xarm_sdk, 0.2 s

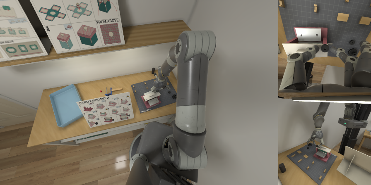R 530 180 143, 0 0 -100, 68 -74 0, 36, tips 0 -30 176, 30 113 166, 0 29 178, -30 112 167. Base. Head 20 61. Camera 2 179 978, 46 17 -87, 35 -94 0
arm.set_servo_cartesian([530.3, 180.2, 143.1, 180.0, -0.3, 42.5])
arm.set_gripper_position(200)
arm.move_thumb(0.0, -29.9, 175.7)
arm.move_index(30.3, 112.7, 166.1)
arm.move_middle(0.0, 29.4, 177.7)
arm.move_ring(-30.3, 111.8, 166.9)
base.move(0.0, 0.0, 0.0)
head.move(20.2, 60.6)

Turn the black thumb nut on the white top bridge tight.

arm.set_servo_cartesian([530.3, 180.3, 148.0, 180.0, -0.3, 71.5])
arm.set_gripper_position(208)
arm.move_thumb(0.0, -31.0, 176.1)
arm.move_index(30.3, 122.7, 158.1)
arm.move_middle(0.0, 29.5, 178.5)
arm.move_ring(-30.3, 123.8, 157.9)
